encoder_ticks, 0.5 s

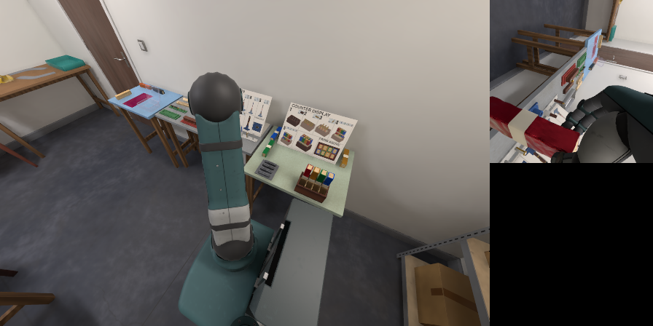R joints 56 21 138 -40 -70, 319 -437 240, -14 -81 -57, 99 -13 -6, 25, tips 15 27 124, 24 67 125, 7 67 125. Torso joints 708. Base. Head -64 50. Camera -28 104 855, 28 -58 -77, -90 -44 0
2687,2286,3621,1593,1247,25,15,27,124,24,67,125,7,67,125,708,0,0,2048,1320,2618

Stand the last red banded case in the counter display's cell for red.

2690,2285,3621,1594,1246,11,16,41,120,22,60,123,6,59,122,708,-26,0,2057,1320,2618
